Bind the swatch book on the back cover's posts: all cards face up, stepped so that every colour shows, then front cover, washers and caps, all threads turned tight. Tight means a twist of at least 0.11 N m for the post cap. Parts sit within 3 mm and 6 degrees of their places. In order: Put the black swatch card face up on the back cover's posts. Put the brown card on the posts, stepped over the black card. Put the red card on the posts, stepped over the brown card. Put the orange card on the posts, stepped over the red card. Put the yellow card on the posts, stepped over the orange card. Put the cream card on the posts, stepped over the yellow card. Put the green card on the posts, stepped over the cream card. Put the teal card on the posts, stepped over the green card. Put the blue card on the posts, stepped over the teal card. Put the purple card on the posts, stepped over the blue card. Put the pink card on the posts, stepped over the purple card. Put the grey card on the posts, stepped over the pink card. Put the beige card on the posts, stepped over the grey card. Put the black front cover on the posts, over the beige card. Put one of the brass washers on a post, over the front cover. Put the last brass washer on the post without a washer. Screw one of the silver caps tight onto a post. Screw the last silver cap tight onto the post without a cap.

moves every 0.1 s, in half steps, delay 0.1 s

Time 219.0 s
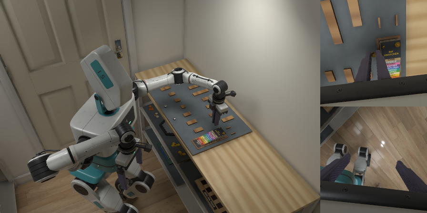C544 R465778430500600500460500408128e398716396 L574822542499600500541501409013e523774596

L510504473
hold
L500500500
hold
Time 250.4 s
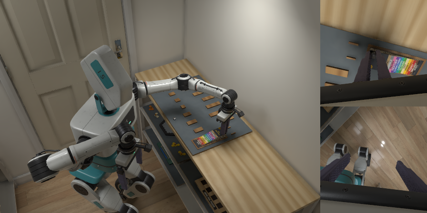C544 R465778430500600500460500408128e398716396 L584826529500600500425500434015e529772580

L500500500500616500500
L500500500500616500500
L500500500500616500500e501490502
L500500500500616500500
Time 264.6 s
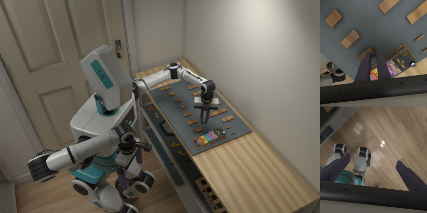C544 R465778430500600500460500408128e397716396 L560822545498600500600502494015e518771605

Re502500499 L588502457500432497500e537490425
L572506467502452496500
L554504475501474494500
L530500487499490496500
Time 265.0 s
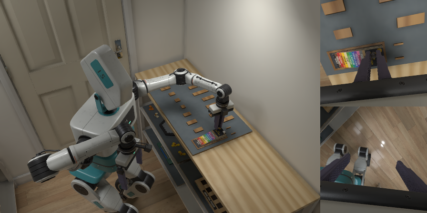C544 R465779429500600500460500408128e398715396 L577822536498600500591502541015e527770588

hold
hold
L501502502
L500502503
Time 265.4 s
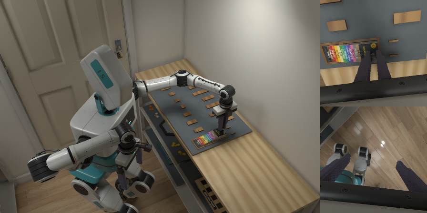C544 R465778430500600500460500408128e398715396 L581822534500600500589500545015e528769585

L495500516
L489500528
L491504524
L496508511
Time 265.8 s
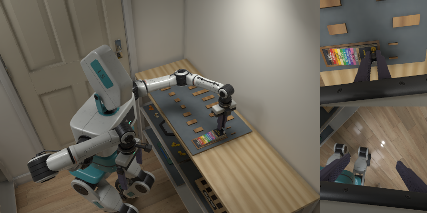C544 R465778430500600500460500408128e398715396 L580822537500600500590500545015e527770588

L500510503
L500510500
L500510500
L500510500
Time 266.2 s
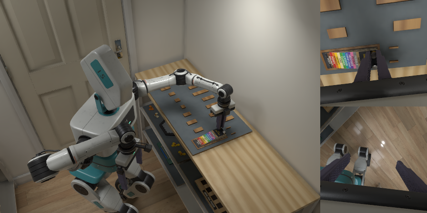C544 R465778430500600500460500408128e398715396 L579824539500600500590500545015e526771590

hold
L500504500500508500500
L500504500500548500500
L500504500500592500500
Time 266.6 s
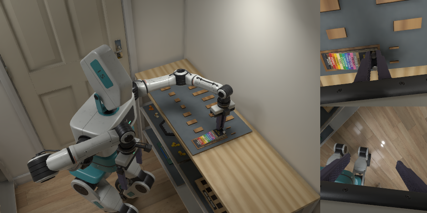C544 R465778430500600500460500408128e398715396 L579825539500600500591500542015e526771590

L500504500500614500500e501498502
L500504500500618500500
L500504500500618500500
L500504500500618500500e501498502
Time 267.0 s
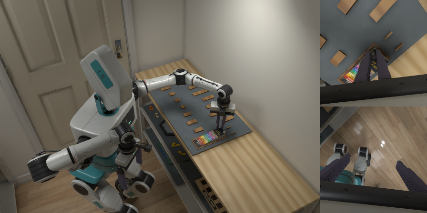C544 R465778430500600500460500408128e398716396 L579825539500600500594500467015e526771590

L500504500500618500500
L500504500500618500500
L500504500500618500500
Re500502500 L500504500502618499500e502494499
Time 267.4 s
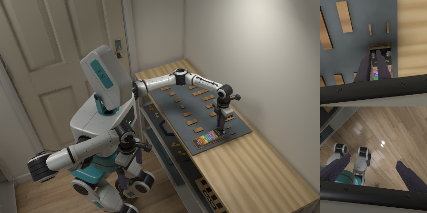C544 R465778430500600500460500408128e398716396 L579825539500600499534499406015e526771590

L500504500502618499500
L500504500500616500500
L500504500501616502500
L500504500501618502500e500498497
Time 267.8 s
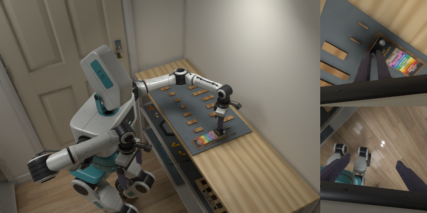C544 R465778430500600500460500408128e398716396 L579825539500600500449500414015e526770590

L500504500500618500500
L500504500500618500500
L500504500500618500500
Re500502500 L500504500500618500500e498496501
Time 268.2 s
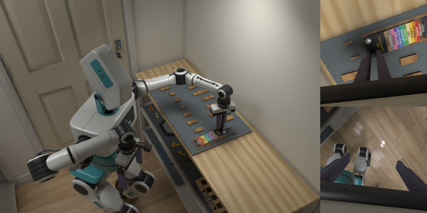C544 R465778430500600500460500408128e398715396 L579825539500600500401500486015e526770590

L500504500500618500500
L500504500500616500500
L500504500500616500500
Re500502500 L500504500500618500500e498496501
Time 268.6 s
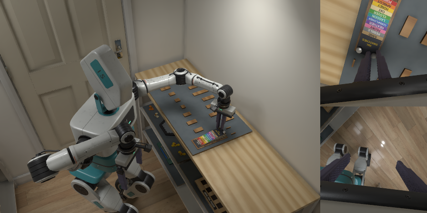C544 R465778430500600500460500408128e398716396 L579825539500600500434500575015e526770590

L500504500500618500500
L500504500500618500500
L500504500500618500500
L500504500500608500500
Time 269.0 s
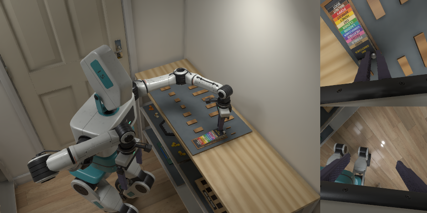C544 R465778430500600500460500408128e398716396 L579825539500600500506500600015e526770590

L500504500500568500500e498494501
hold
hold
hold
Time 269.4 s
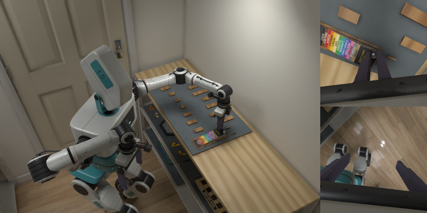C544 R465778430500600500460500408128e398716396 L579825539500600500555500583015e526769590

L500504500500500500510
L500504500500500500506
hold
hold
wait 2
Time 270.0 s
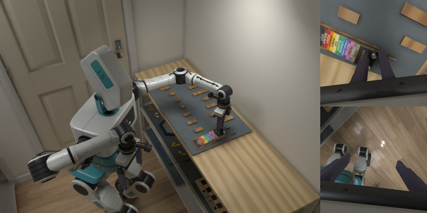C544 R465778430500600500460500408128e398716396 L579826539500600500555500583021e526769590

L500498500500474500500
L500496500500426500500
L500496500500394500500
L500498500500386500500
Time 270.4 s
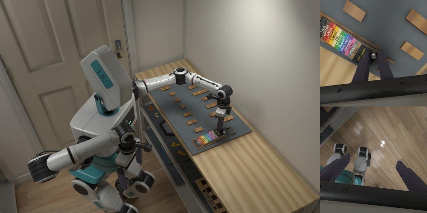C544 R465778430500600500460500408128e398716396 L579826539500600500532500595021e526769590

L500500500500384500500e498498501
L500500500500384500500
L500500500500384500500
L500502500500384500500
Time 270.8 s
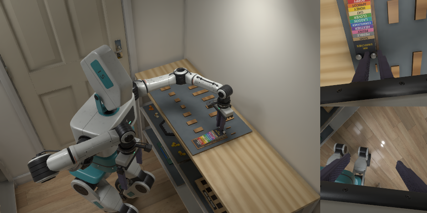C544 R465778430500600500460500408128e398716396 L579825539500600500448500585021e526769590

L500500500500382500500e498500501
L500500500500382500500
L500500500500384500500
L500500500500384500500e500498497
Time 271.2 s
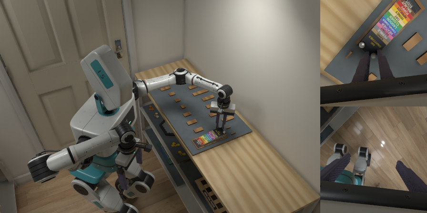C544 R465778430500600500460500408128e398716396 L579825539500600500400500502021e526770590

L500500500500384500500
L500500500500384500500
L500500500500384500500e499498498
L500500500500384500500
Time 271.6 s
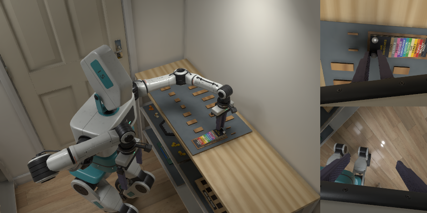C544 R465778430500600500460500408128e398716396 L579825539500600500427500431021e526770590

L500500500498384501500
L500500500498384501500
L500500500500384500500e499500498
L500500500500384500500
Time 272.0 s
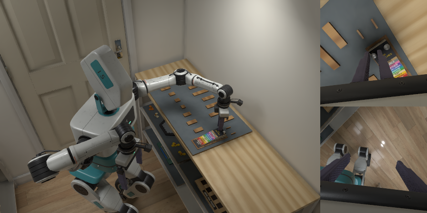C544 R465778430500600500460500408128e398716396 L580825539500600500507500400021e526771590

L500500500500384500500
L500500500500382500500e501498502
L500500500500382500500
L500500500500384500500
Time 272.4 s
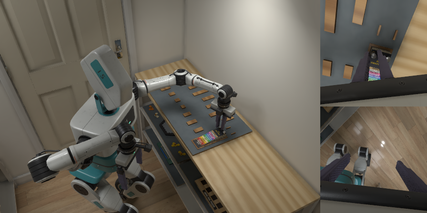C544 R465778430500600500460500408128e398716396 L580825539500600500582500442021e526771590

L500502500500384500500e501502502
L500500500500384500500
L500498500500410500479
L500500500500458500500
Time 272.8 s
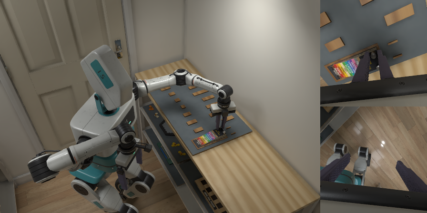C544 R465778430500600500460500408128e398716396 L579825539500600500596500527021e526771590

L500502500500490500500
hold
L500500500500526500500
L500500500500574500500e501496502
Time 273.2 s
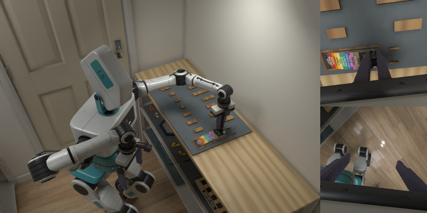C544 R465778430500600500460500408128e398716396 L579825539500600500589500545015e526771590

L500500500500606500500
L500500500500616500500
L500500500500616500500e501498502
L500500500500616500500
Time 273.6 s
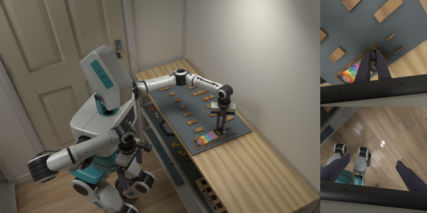C544 R465778430500600500460500408128e398716396 L579825539500600500597500477015e526771590

L500500500500616500500
L500500500500616500500e500496503
L500500500500618500500
L500500500500618500500
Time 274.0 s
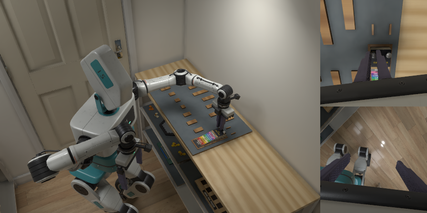C544 R465778430500600500460500408128e398715396 L579825539500600500544500410015e526771590

L500500500500616500500
Re500502500 L500500500500616500500e500494500
L500500500500616500500
L500500500500616500500
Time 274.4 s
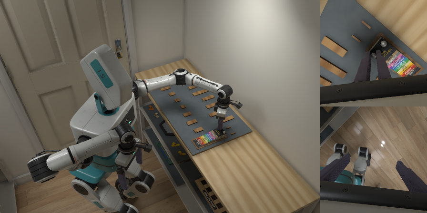C544 R465778430500600500460500408128e398715396 L579825539500600500458500409015e526770590

L500500500500616500500
Re500502500 L500500500500616500500e500496500
L500500500501616502500
L500500500500616500500
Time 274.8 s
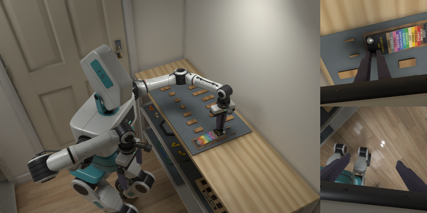C544 R465778430500600500460500408128e398716396 L579825539500600500403500475015e526770590

L501500502500618500500
L501500502500618500500e498496501
L500500500500616500500
L500500500500616500500
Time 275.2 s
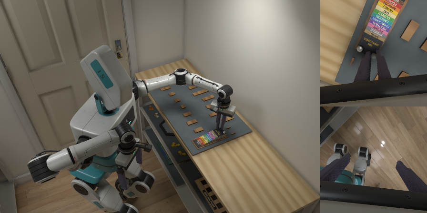C544 R465778430500600500460500408128e398716396 L579825539500600500427500568015e526770590

L500500500500616500500
Re500502500 L500500500500616500500e500494500
L500500500500616500500
L501500502500616500500
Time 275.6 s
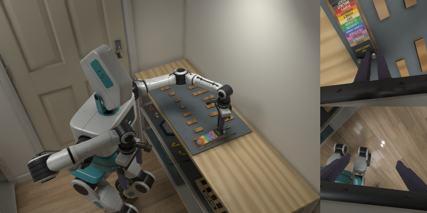C544 R465778430500600500460500408128e398716396 L579825539500600500506500600015e526769590

L500500500500590500500
L500500500500544500500
hold
hold
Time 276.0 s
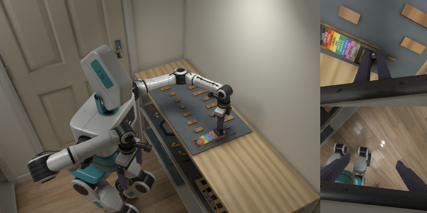C544 R465778430500600500460500408128e398716396 L579825539500600500555500584015e526770590

L500500500500500500510
L500500500500500500506
hold
hold
hold
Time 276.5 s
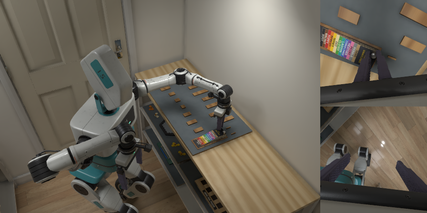C544 R465778430500600500460500408128e398716396 L579825539500600500556500583024e526770590

hold
L500500500500492500500
L500500500500450500500
L500500500500406500500e498496501
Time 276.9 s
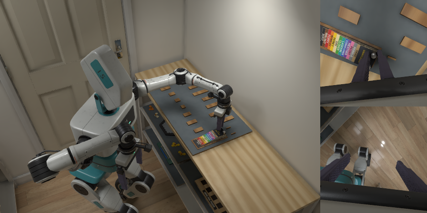C544 R465778430500600500460500408128e398716396 L579825539500600500553500585021e526770590

L500500500500388500500
L500500500500384500500
L500502500500384500500
Re500502500 L502500499500384500500e500496500
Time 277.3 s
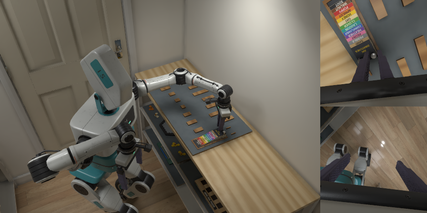C544 R465778430500600500460500408128e398716396 L579826539500600500467500595021e526770590

L500500500500384500500
L500498500500384500500
L498500501500384500500
L500500500500382500500e500498497
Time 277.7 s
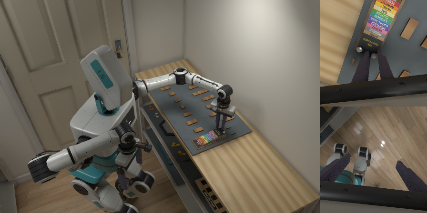C544 R465778430500600500460500408128e398716396 L579825539500600500411500545021e526770590

L500500500501382502500
L500500500500384500500
L500502500500384500500
L500500500500384500500e498500501
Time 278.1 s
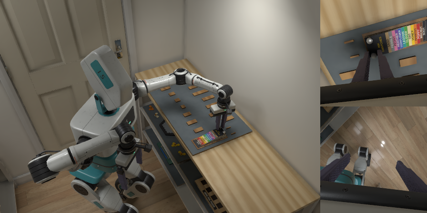C544 R465778430500600500460500408128e398716396 L579826539500600500414500449021e526771590

L500500500500384500500
L500500500500384500500
Re500502500 L500500500498384501500e500498500
L500500500498384501500
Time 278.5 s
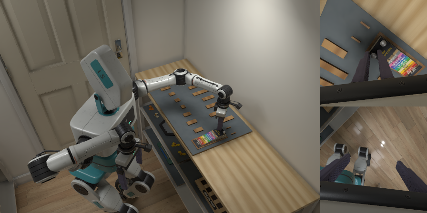C544 R465778430500600500460500408128e398716396 L579826539500600500474500403021e526771590

L500500500500384500500
L500500500500384500500
L500500500500384500500e501500502
L500500500500382500500
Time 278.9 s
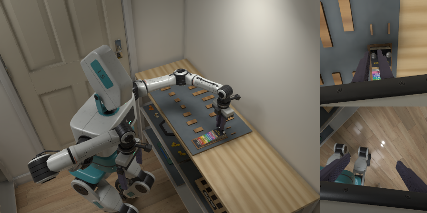C544 R465778430500600500460500408128e398716396 L580825539500600500558500419021e526771590

L500500500500382500500
L500500500500384500500e501498502
L500500500500384500500
L500500500500392500479
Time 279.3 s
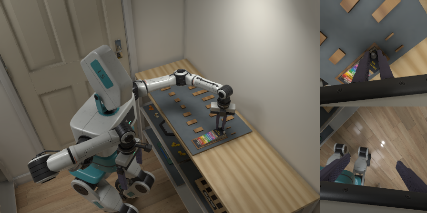C544 R465778430500600500460500408128e398716396 L579826539500600500600500494021e526771590

L500502500500434500500
L500500500500476500500
hold
L500498500499510498500
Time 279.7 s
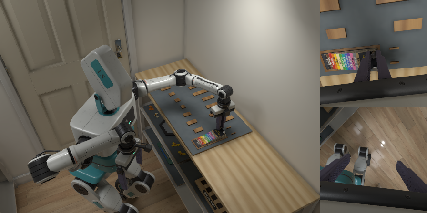C544 R465778430500600500460500408128e398716396 L579826539500600500589500545015e526772590

L500498500499550498500
L500500500500594500500e501494502
L500500500500614500500
L500500500500616500500
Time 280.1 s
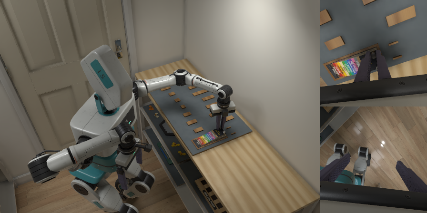C544 R465778430500600500460500408128e398716396 L579826539500600500600500509015e526771590

L500500500500616500500
Re501500502 L500500500500616500500e500494500
L500498500500616500500
L500498500500616500500
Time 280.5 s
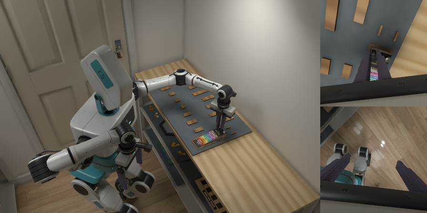C544 R465778430500600500460500408128e398716396 L579826539500600500562500422015e526771590

L500500500500616500500
L500500500500616500500e501496502
L500498500500616500500
L500498500500616500500
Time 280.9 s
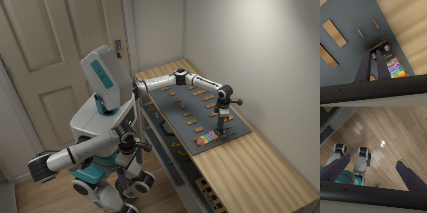C544 R465778430500600500460500408128e398716396 L579826539500600500490500401015e526771590

L500500500500618500500
Re500502500 L500500500500618500500e500494500
L500500500500616500500
L500500500500616500500
